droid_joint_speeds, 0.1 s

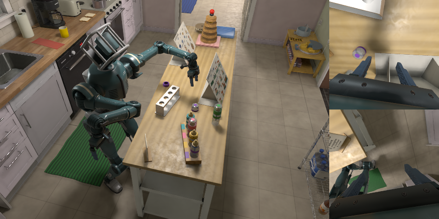R joints 86 -24 63 115 82 114 78, 349 -395 254, 0 -1 -100, 16 -99 1, 110. L joints 86 92 -83 99 -91 83 11, 395 527 158, 18 1 -98, -8 100 0, 69. Torso joints 371. Base. Camera 1091 -897 1297, -42 61 -67, 83 56 0

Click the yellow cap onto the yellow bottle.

[0.00, 0.00, 0.00, 0.00, 0.00, 0.00, 0.00, 0.00, -0.17, 0.34, -0.08, -0.26, 0.04, -0.32, -0.04, 0.37, 0.000, 0.000, 0.000, 0.00]
